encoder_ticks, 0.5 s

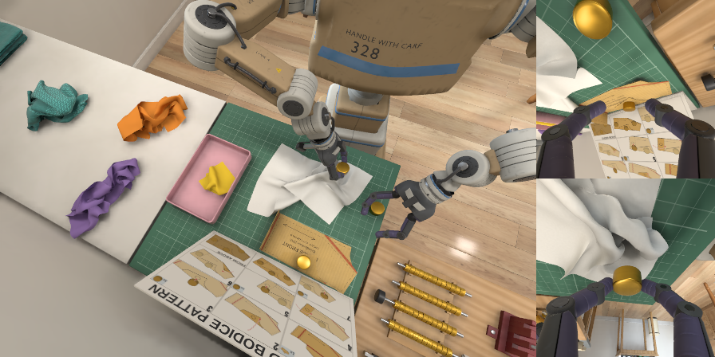R joints 112 24 -114 114 -40 7 5, 364 -50 834, 2 47 -88, -100 5 0, 28, tips 0 -21 146, 0 24 146. L joints 88 25 -79 97 -60 -17 15, 511 42 869, 42 -49 -77, 76 65 0, 46, tips 0 32 146, 0 -31 146. Torso joints 385. Base. Camera 674 -141 1522, -32 -15 -94, -24 97 -7
3318,2324,751,3349,1591,2124,2102,28,0,-21,146,0,24,146,3054,2330,1145,3150,1361,1853,2218,46,0,32,146,0,-31,146,385,0,0,2048

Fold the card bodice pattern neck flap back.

3364,2339,755,3344,1583,2177,2109,14,0,1,137,0,-7,132,3053,2330,1144,3149,1361,1852,2217,46,0,32,146,0,-31,146,385,0,0,2048
